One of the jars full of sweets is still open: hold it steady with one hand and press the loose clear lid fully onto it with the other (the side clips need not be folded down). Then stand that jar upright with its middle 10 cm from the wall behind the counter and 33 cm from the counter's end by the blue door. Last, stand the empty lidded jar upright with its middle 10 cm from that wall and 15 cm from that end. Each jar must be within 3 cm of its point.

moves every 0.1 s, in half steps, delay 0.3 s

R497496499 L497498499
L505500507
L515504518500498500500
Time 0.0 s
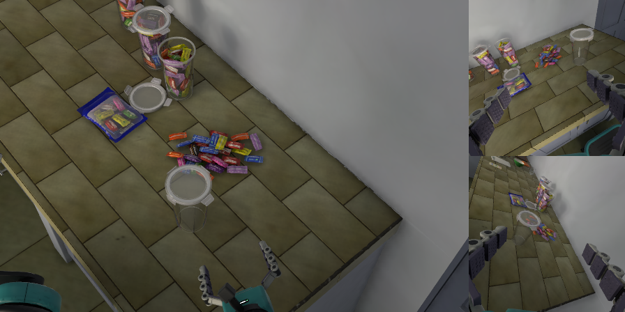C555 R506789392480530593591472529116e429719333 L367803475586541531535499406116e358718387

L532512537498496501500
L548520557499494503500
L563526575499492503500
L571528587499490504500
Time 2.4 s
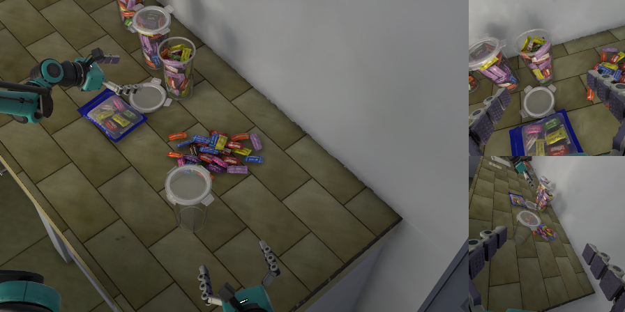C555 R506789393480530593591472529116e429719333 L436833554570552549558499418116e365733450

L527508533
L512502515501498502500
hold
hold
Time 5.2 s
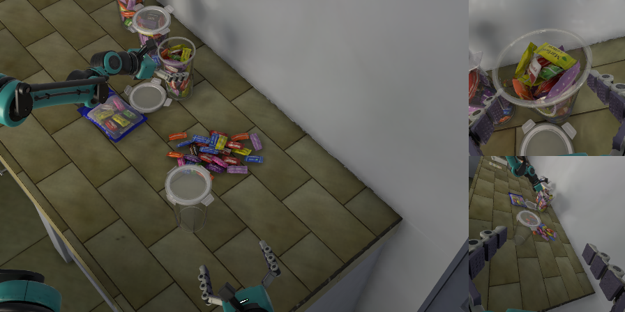C555 R506789393480530593591472529116e429719333 L464852581566554552562500421116e383762470

L499496498500500500460
L499496498500500500460
L499496498500500500460
L497496499500500500460
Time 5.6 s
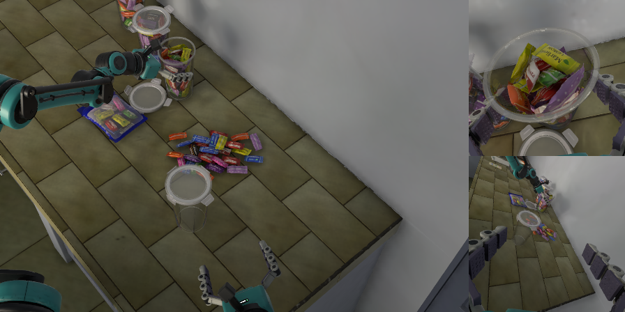C555 R506789393480530593591472529116e429719333 L466854583566554552562500421116e384765471

L497496499500500500490
L497496499500500500490
L499494498500500500490
L499482498
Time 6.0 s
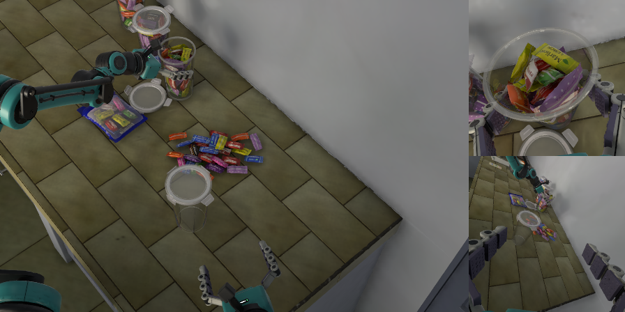C555 R506789392480530593591472529116e429719333 L466854582566554552562500421097e384765471

L502464495
L509442482
L515428471
L516432469
L516446473
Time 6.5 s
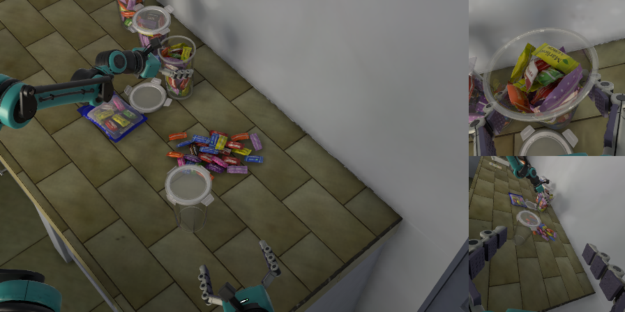C555 R506789393480530593591472529116e429719333 L466852583566554552562500421097e384763470

L509468482
hold
hold
hold
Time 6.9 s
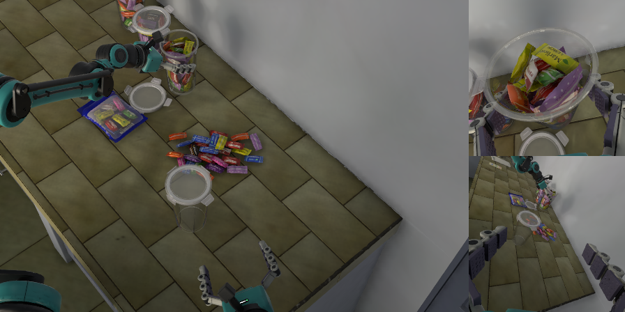C555 R506789392480530593591472529116e429719333 L469842578566555552562500421097e384756465

hold
R503506509 L509494484500506500500
R509518526499502503500 L523494464500514500500
R519536548498502505500 L544496438500526500500
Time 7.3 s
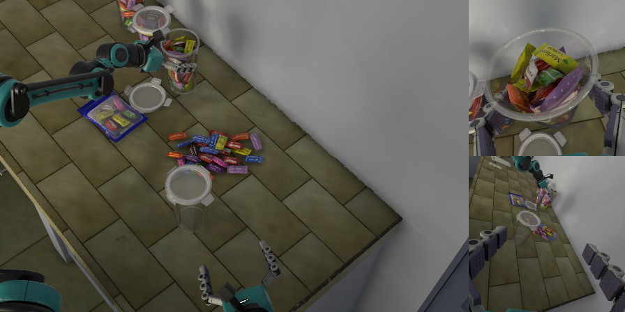C555 R506789393480530593591472529116e429719333 L469840577566554552562500421097e384755464

R527550565496502508500 L561498415500536500500
R532558573496504508500 L572498398499542498500
R534560577497504510500 L578498390499546498500
R533562580497504510500 L578498385499548498500
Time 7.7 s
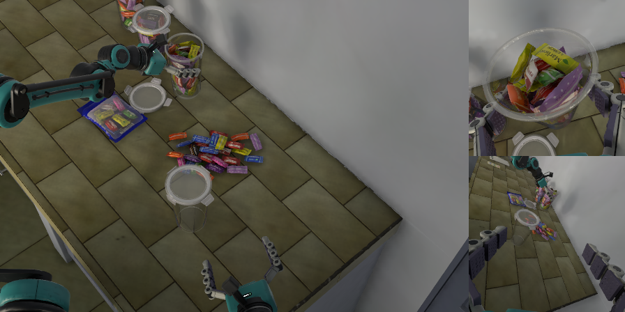C555 R508793398480531593592474529116e432720333 L474840571570554545554500416097e384754464

R533562582494504508500 L579496383500550500500
R533562582494504508500 L580496385500550500500
R533562582494504508500 L580498385499550498500
R533562582494504508500 L578498385499550498500
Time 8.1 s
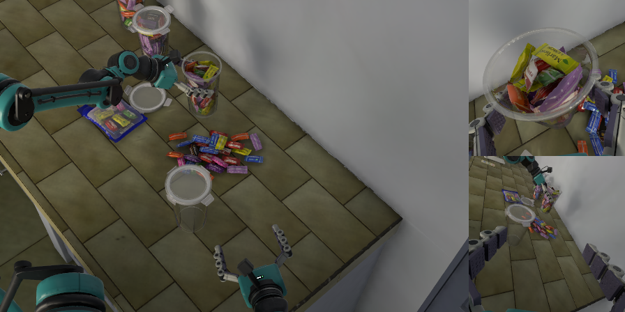C555 R514804412479531593594479528116e444725338 L487841553580554525530500405097e387753461

R533564582494504508500 L577498383499550498500
R533562582494506508500 L577498383500550500500
R533562582496506508500 L577498383500550500500
R531562582496504508500 L577498383499548498500
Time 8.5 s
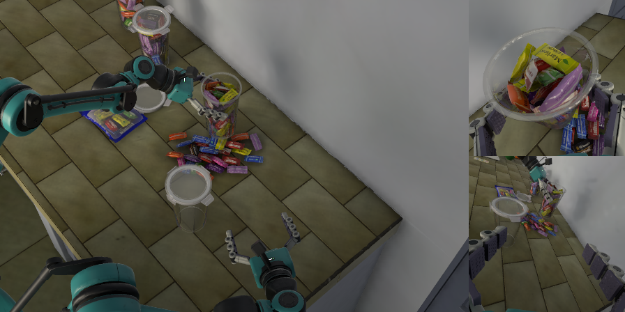C555 R520815426479533592595485527116e455732345 L501841533584554502502500400097e392755460

R533562582496504508500 L578496385499548498500
R534562583494504508500 L577498383499548498500
R533562582494504508500 L576500386500548500500
R533560580494504508500 L568512397500544500500
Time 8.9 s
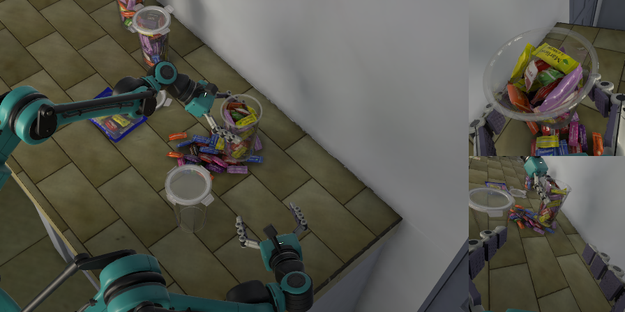C555 R526827440480534592596491525116e464741353 L514842514581554478474500404097e399760458

R529558577496504508500 L556524412499538498500
R525546563498504507500 L535542443499524498500
R517534547498504505500 L517554471499512498500
R509516525 L503548490
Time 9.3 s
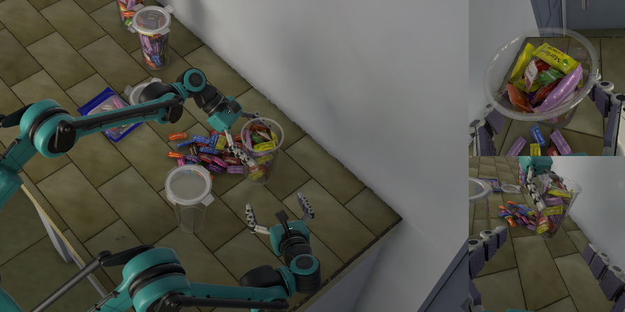C555 R533838454479535591597497523116e472752361 L527843495572555457449500414097e408768456

L497534497
R499498503 L496518499
hold
hold
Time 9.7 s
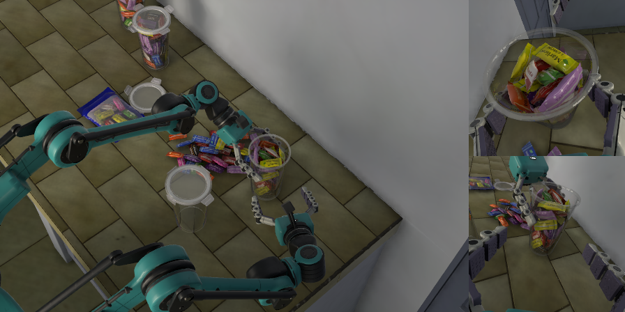C555 R536844462479536591598500522116e475760367 L531852490569554451442500419097e412778456

hold
L497498499
R497496499
R497494499
hold
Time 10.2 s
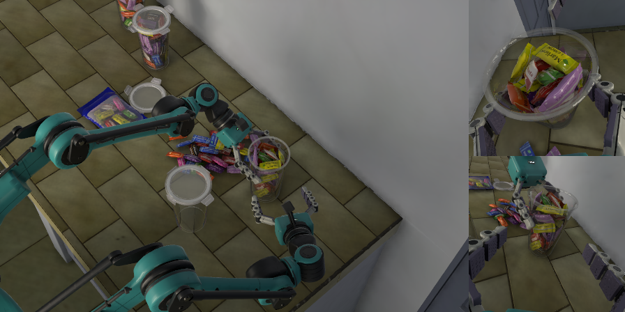C555 R536844462480536591598500521116e475761367 L531854490569554451442500419097e413780456

R497494499
hold
hold
L497500499500500500519
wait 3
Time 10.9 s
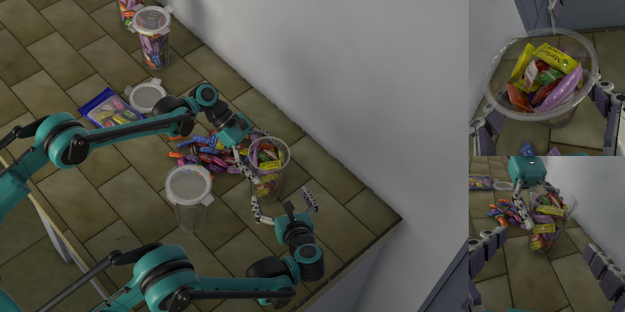C555 R536843462480536591598500521116e475760367 L531854490569554451442500419097e413780456

hold
hold
L493490505
L482480510
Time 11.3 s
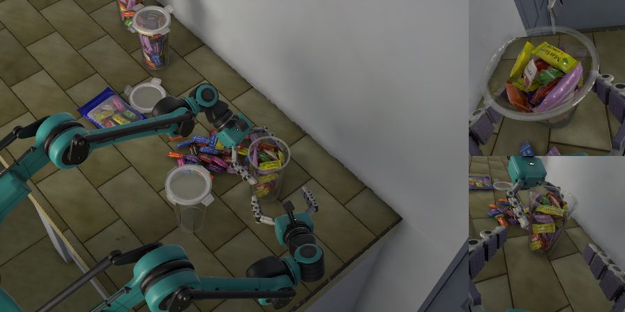C555 R536843462480536591598500521116e475760367 L531854490569554451442500419116e413780456

L464466523
L445450536
L430438548
L422432555500498500500
L414438562501492502500
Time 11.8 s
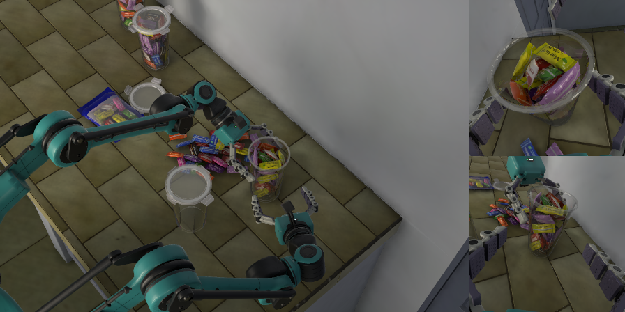C555 R536844462480536591598500521116e475760367 L529852491569554451442500419116e412778457

L410452570501484502500
L406468576501476502500
L402484583501470502500
L402496588501464504500
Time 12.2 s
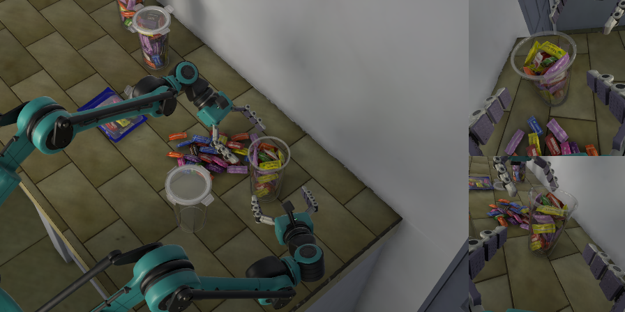C555 R536843462480536591598500521116e475760367 L516842501569554452443500417116e404768459

L401502590501462504500
L402506588501460504500
L400510589501460504500
L399516585502460506500
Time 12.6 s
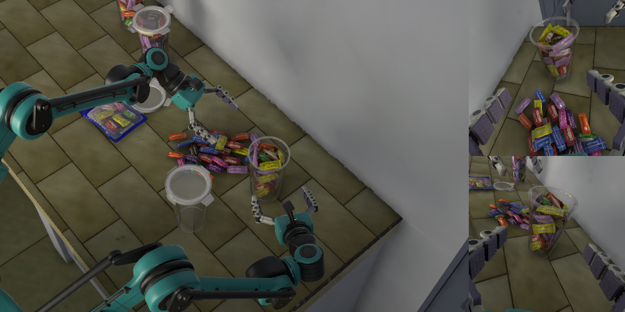C555 R536843462480536591598500522116e475760367 L500838515575555465458500409116e394759461

L398520583502462506500
L399526580501462504500
L398534579499464504500
L399540574499466504500
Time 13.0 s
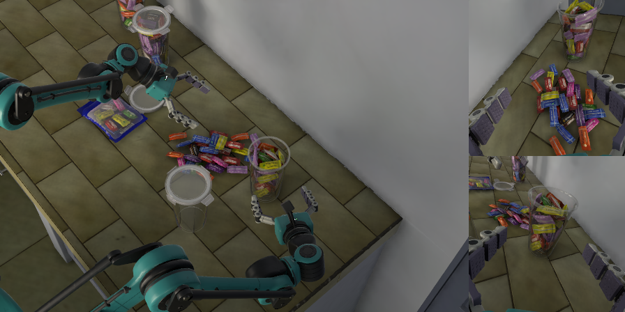C555 R536843462480536591598500522116e475761367 L484841530580557484480500402116e386753462

L398546572499466504500
L399550568501468504500
L400554565501468504500
L399556563501468504500
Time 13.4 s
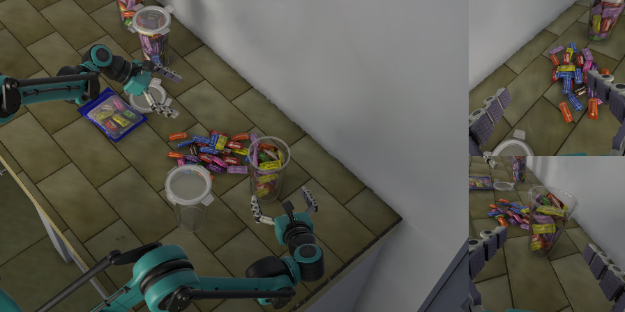C555 R536843462480536591598500522116e475761367 L467846544581559501502499400116e379752465

L399558563499470504500
L402556560499470504500
L408554558499472503500
L422544549501476502500
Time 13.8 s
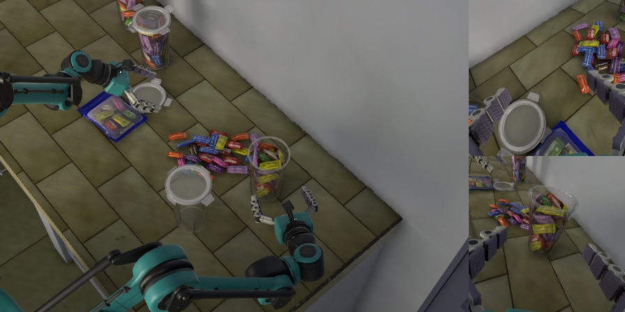C555 R535843463480536591598500521116e475761367 L450856556578560516520500402116e373755470

L439532537501482502500
L461520522501488502500
L480508509
hold
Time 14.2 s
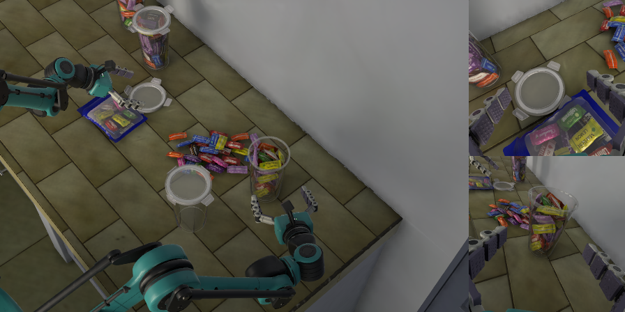C555 R535843463480536591598500521116e475761367 L434866566574561528536499407116e368761475

hold
hold
hold
hold
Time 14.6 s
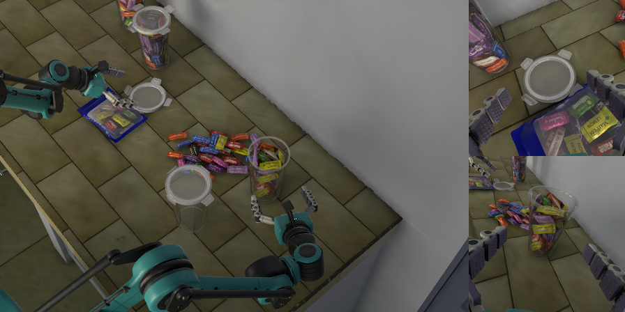C555 R535843463480536591598500521116e475761367 L429869569572561532541500409116e366763476

hold
L503494497
hold
hold
L499496496
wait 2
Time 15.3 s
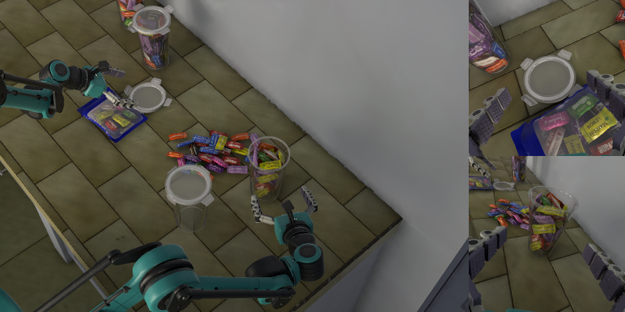C555 R535843463480536591598500521116e475761367 L429869569572562532541500409116e366763476

R496502514 L507508502
R492510532 L517520505500498500500
R487522560 L527536510
R484530580 L532546512500496500500
R482534591 L527544511
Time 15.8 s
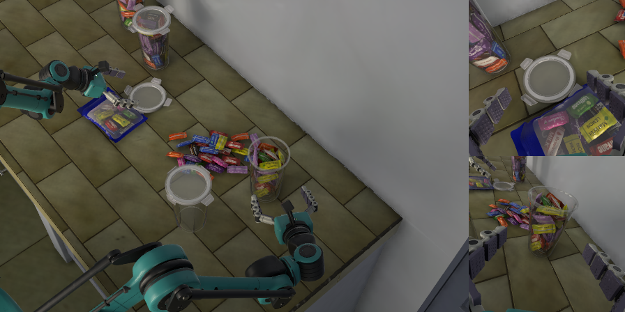C555 R535844463480536591598500521116e475761367 L429869569572562532541500409116e366763476

R480534592 L522538509
R482530581 L517530505
R485524565 L514524504
R488518551 L511514502
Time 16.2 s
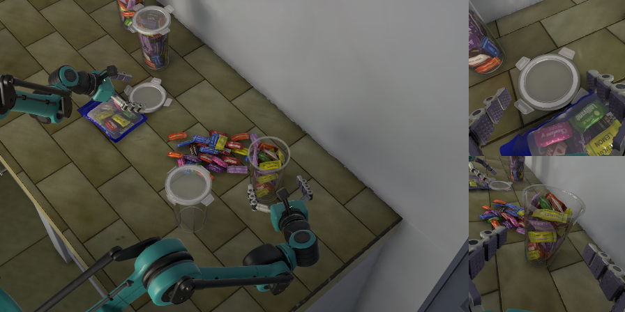C555 R533849475480536591598500522116e475767374 L434876571571562533543500410116e370770479

R492512537 L511508502
R493508522 L509500501
hold
hold
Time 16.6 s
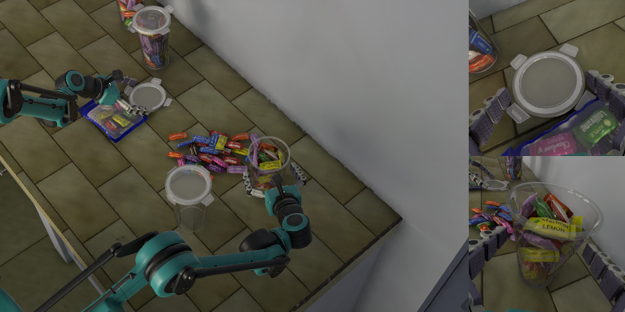C555 R531854488480536591598500522116e474774380 L437882573571562534543500410116e371775480

L499496498
R499496498500500500460 L499496498501500502460
R499496498500500500460 L499496498500500500460
R501496497500500500460 L501496497500500500460
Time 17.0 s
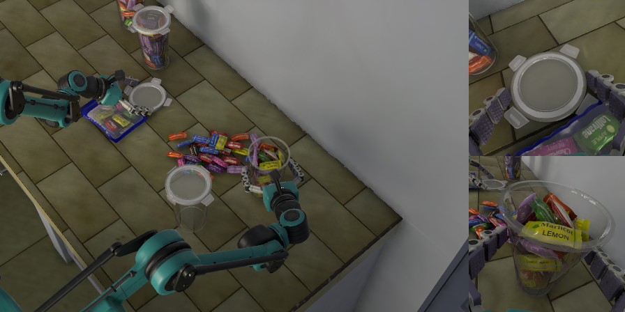C555 R530855491480536591598500522116e474776382 L438882573571562534543500410116e372776481

R501496497500500500460 L501496497500500500490
R501496497500500500490 L501496497500500500490
R499496498500500500490 L501496497500500500490
R499496498500500500490 L502496499
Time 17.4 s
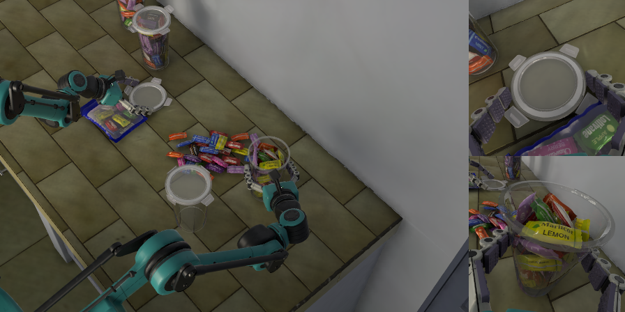C555 R530855491480536591598500521096e474775382 L438882573571562534543500410113e372776481

L512494504
L526486508
L534464505
L533442497
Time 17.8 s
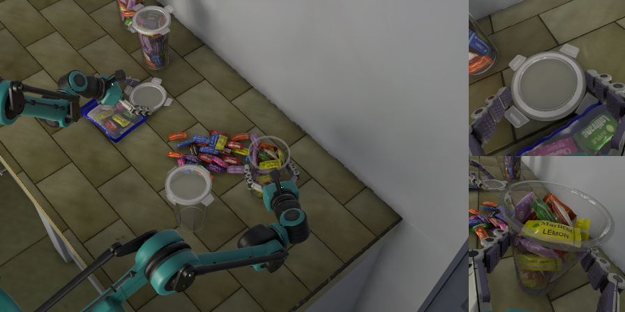C555 R530855491480536591598500522096e474776382 L438882573571562534543500410113e372776481

L524434489
L514444486
L506464492
L502480495
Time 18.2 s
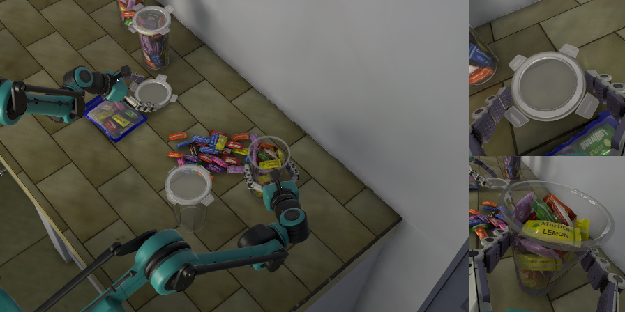C555 R530855492480536591598500522096e474775382 L443878574571562533543500410113e374774479

hold
hold
hold
hold
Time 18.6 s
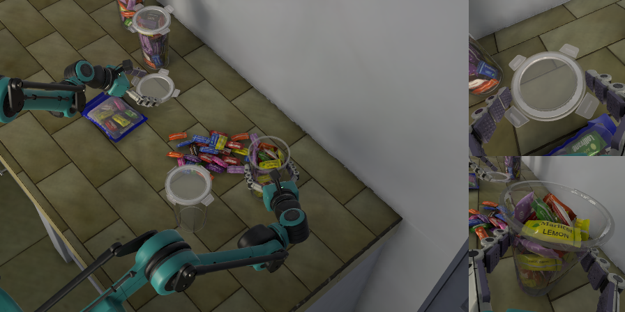C555 R530855491480536591598500522096e474775382 L445871573571562534543500410113e374768477

R501496496
R502496493
hold
hold
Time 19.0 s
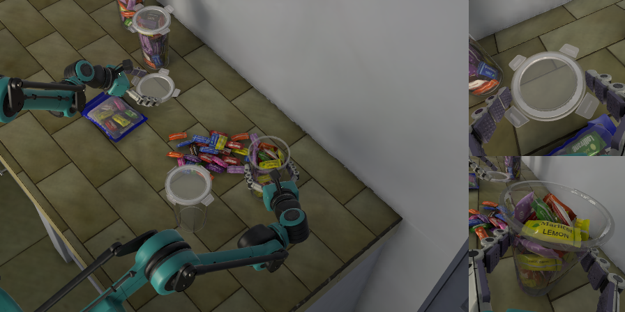C555 R530855491480536591598500521096e474775382 L445871573571562534543500410113e374768477

hold
hold
hold
hold
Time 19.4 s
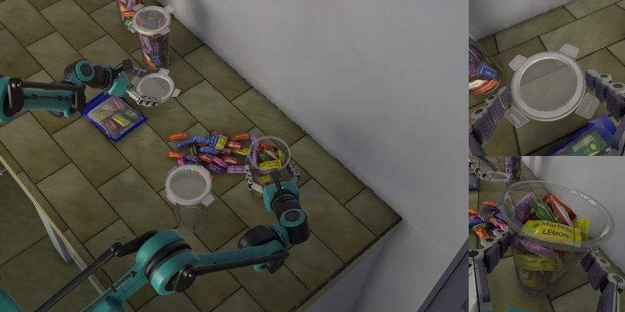C555 R530855491480536591598500522096e474776382 L445871573571562534543500410113e374768477

hold
L510484486500502500500
L520472474500504500500
L539452454500508500500
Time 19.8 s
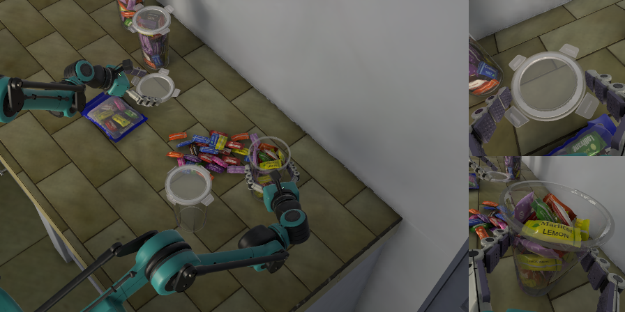C555 R530855491480536591598500522096e474776382 L445871573571562534543500410113e374768477

L554436438500512500500
L565424426502516499500
L572418417501518497500
L574416414499518498500
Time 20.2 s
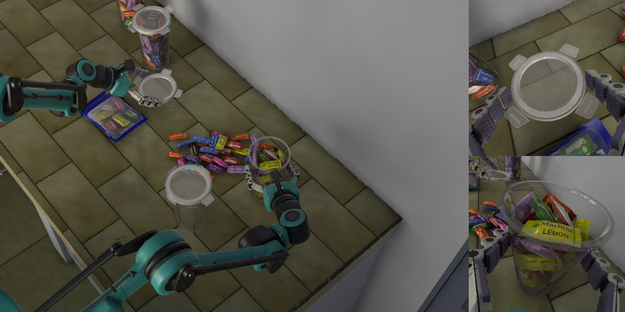C555 R530855491480536591598500522096e474775382 L448868570572562532541500409113e375765475

L576416414499518498500
L577420413499518498500
L577422413499518498500
L579426411499518498500
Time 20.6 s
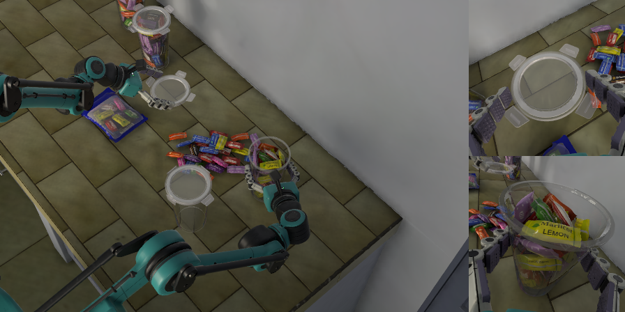C555 R530855491480536591598500522096e474776382 L460855557574562526532500405113e379754467

L582430407499520498500
L583436405501522497500
L585440404501522497500
L585446404499522498500
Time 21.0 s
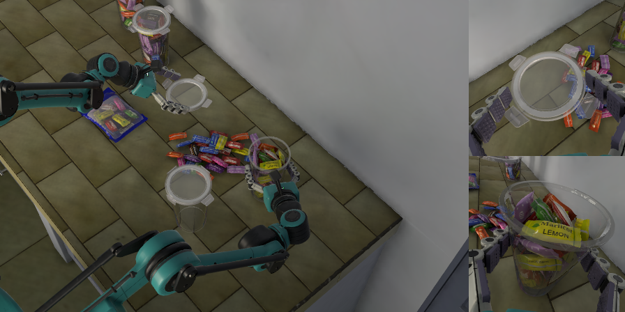C555 R530855491480536591598500522096e474776382 L473842543576562517523500403113e381745457

L587450403499522498500
L588456401499524498500
L588460401500524500500
L589466398500524500500
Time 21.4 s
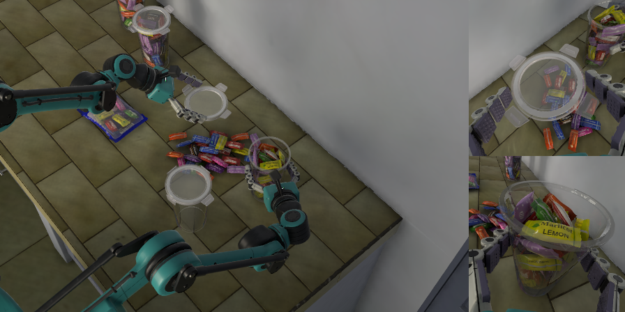C555 R530855491480536591598500522096e474776382 L487832527578562508510500401113e385740449

L589470398499524498500
L586476402499524498500
L580482408499522498500
L563486427499518498500
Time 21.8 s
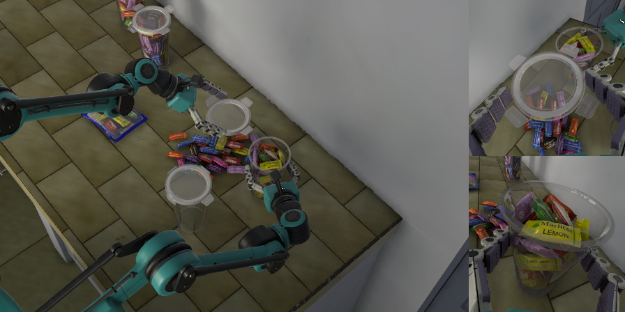C555 R530855491480536591598500522096e474776382 L503826510578562497497500400113e389739443

L544490446499514498500
L523492470
hold
R497496499
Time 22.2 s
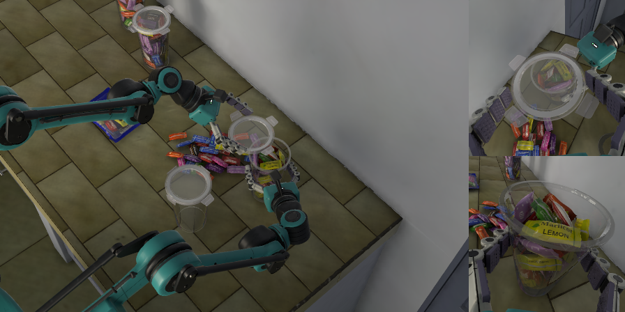C555 R530855491480536591598500522096e474775382 L517823494578562487484499401113e394740440

hold
hold
hold
hold
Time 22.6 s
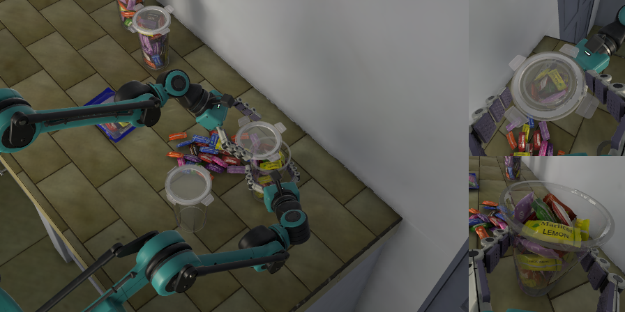C555 R530855491480536591598500522096e474775382 L520823491577561484480499402113e396741439

L496498499
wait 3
L504506501
L513516500
L525532500
L534542499
L533544497
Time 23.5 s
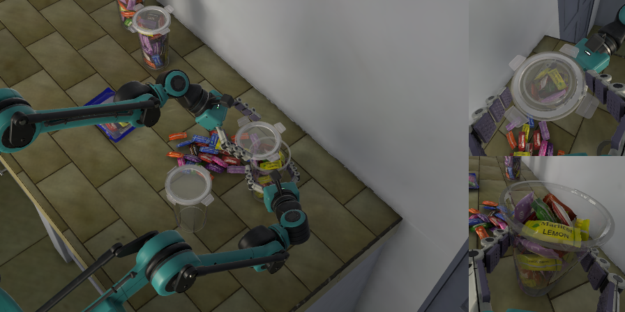C555 R530855491480536591598500521096e474775382 L520823491577561484480499402113e396741440

L527540497503500501500
L516530497
L509524497
L504516499500502500500
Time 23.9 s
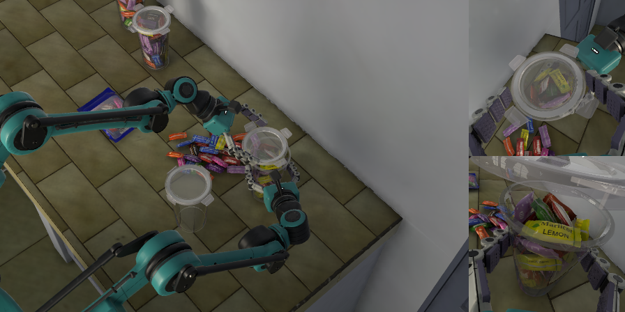C555 R530855491480536591598500521096e474775382 L525830491577561484480499402113e401746442

L500510500500504500500
L498504501500510500500
L498502501500518500500
L499500503500524500500
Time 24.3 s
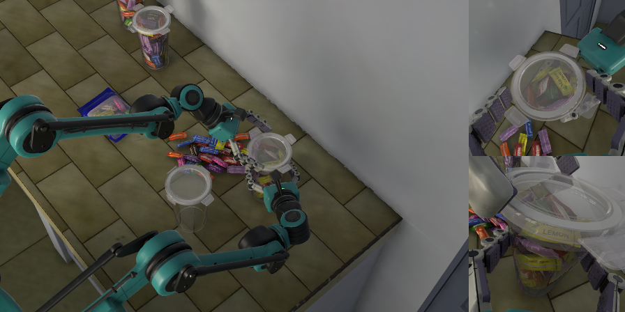C555 R530855491480536591598500522096e474775382 L528835491577562484480500402113e404750443

L499498503500528500500
L499496503500528500500
R499496498502500499500 L498496501500528500500
L498496501500528500500
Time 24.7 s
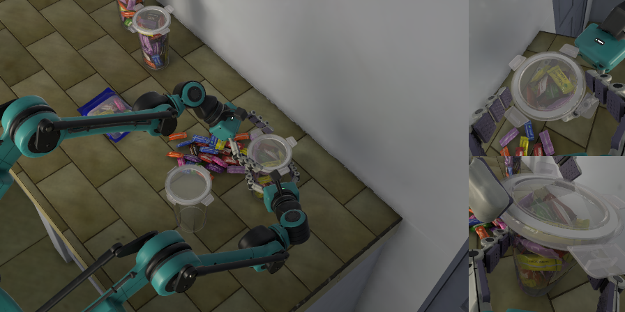C555 R530855491480536591598500521096e474775382 L528836491575562477471500404113e405753445

L499496503499528498500
L499500503499526498500
R497496499 L499502503500522500500
L498504501500514500500
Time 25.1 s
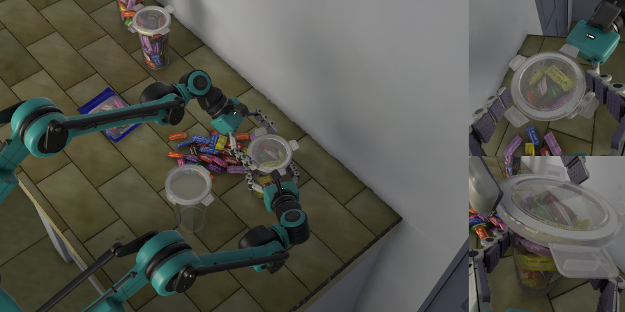C555 R530855491480536591598500522096e474775382 L528837491570562465456500410113e407759449

L497504499
L497504499
hold
hold
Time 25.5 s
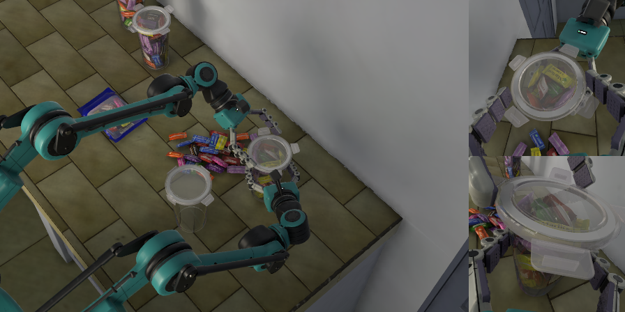C555 R530855491480536591598500521096e474775382 L528837492565562455444499417113e409767453

L498502501500502500510
L498500501
hold
hold
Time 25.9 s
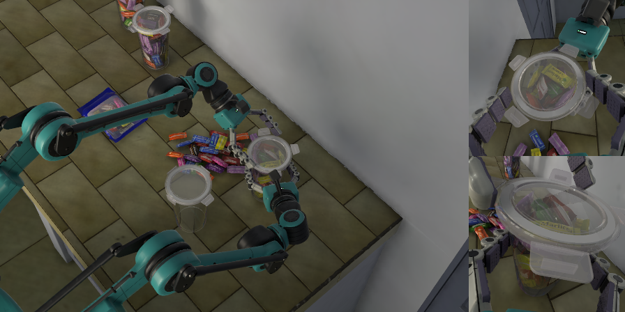C555 R530855491481536591598500521096e474775382 L528837492565561455444500417113e409767453

hold
hold
hold
hold
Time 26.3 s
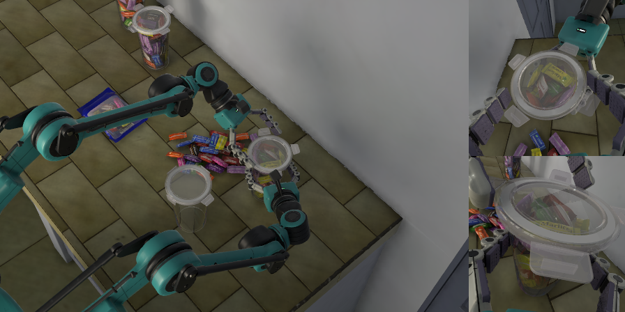C555 R530855491480535591598500521096e474775382 L528838492565561455443500418116e410768453

hold
hold
L499496496
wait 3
L494494500
L491492503
L484482508
L482472510
